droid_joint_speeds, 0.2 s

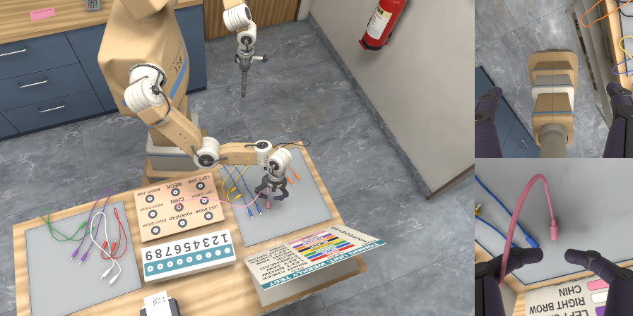R joints 38 18 -13 64 40 -104 -32, 463 -455 65, -3 -23 -97, 99 -12 0, 23, tips 0 -20 130, 0 20 130. L joints 117 -15 -103 78 -76 29 -87, 347 -19 266, 0 0 -100, 0 -100 0, 126, tips 0 75 146, 0 -74 147. Torso joints 611. Base. Camera 293 -951 1310, 3 48 -88, 100 1 3

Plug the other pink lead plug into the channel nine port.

[-0.12, -0.18, 0.39, -0.27, -0.22, 0.52, -0.27, 0.82, 0.000, 0.000, 0.000, 0.000, 0.000, 0.000, 0.00, 0.00, 0.00, 0.00, 0.00, 0.00, 0.00, 0.00, 0.000, 0.000, 0.000, 0.000, 0.000, 0.000, 0.000, 0.000, 0.000, 0.00]
